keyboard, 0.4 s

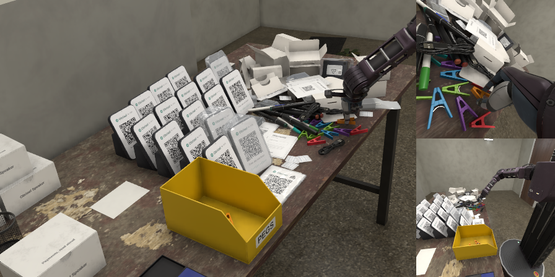R 357 731 1304, -1 100 0, 15 0 99, 7, tips 13 25 105, 13 54 106, 6 37 57, -8 34 52, -17 33 47. Camera 1521, -5 50 86, 99 10 0

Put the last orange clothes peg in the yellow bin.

> r22 x7 ring 0 0 -1 little -2 1 -1
